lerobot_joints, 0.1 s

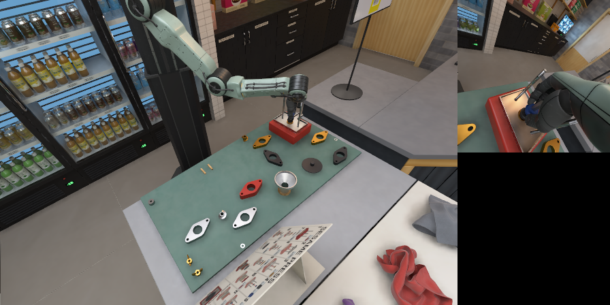R joints -53 36 65 38 -101 -87, 337 534 973, 0 0 -100, -84 54 0, 20, tips 19 36 149, 31 76 150, 8 76 149, -14 52 67. Torso joints 769. Base. Camera 1157 55 1685, -68 12 -72, 27 96 -10
{"j1.pos": -52.5, "j2.pos": 35.7, "j3.pos": 65.0, "j4.pos": 37.8, "j5.pos": -101.4, "j6.pos": -87.5, "grip.pos": 18, "thumb_x.pos": 19.0, "thumb_y.pos": 36.4, "thumb_z.pos": 148.6, "index_x.pos": 30.8, "index_y.pos": 75.6, "index_z.pos": 149.7, "middle_x.pos": 8.4, "middle_y.pos": 76.0, "middle_z.pos": 149.2, "ring_x.pos": -13.6, "ring_y.pos": 51.8, "ring_z.pos": 67.3, "t1.pos": 768.7, "forward.pos": 0.0, "left.pos": 0.0, "turn_left.pos": 0.0}

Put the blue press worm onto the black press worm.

{"j1.pos": -52.5, "j2.pos": 35.6, "j3.pos": 64.9, "j4.pos": 37.7, "j5.pos": -101.2, "j6.pos": -87.6, "grip.pos": 5, "thumb_x.pos": 20.0, "thumb_y.pos": 43.8, "thumb_z.pos": 146.7, "index_x.pos": 29.3, "index_y.pos": 70.7, "index_z.pos": 147.9, "middle_x.pos": 8.4, "middle_y.pos": 75.0, "middle_z.pos": 149.2, "ring_x.pos": -13.6, "ring_y.pos": 51.9, "ring_z.pos": 67.4, "t1.pos": 768.6, "forward.pos": 0.1, "left.pos": 0.0, "turn_left.pos": 0.0}
